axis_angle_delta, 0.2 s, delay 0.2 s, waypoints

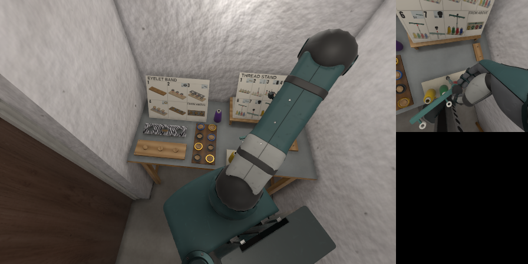R 275 -378 312, -2 61 -80, 2 -80 -61, 27, tips 15 26 124, 21 68 125, 4 68 126. Base. Camera 1 143 1073, 46 -23 -86, -44 -90 0

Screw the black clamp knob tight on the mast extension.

position: 0.4 0.5 0.0; rotation: 0.00 0.00 1.00 54.8; thumb: 0.0 0.0 0.0; index: 0.0 0.0 0.0; middle: 0.0 0.1 0.0
base: 0.0 0.0 0.0
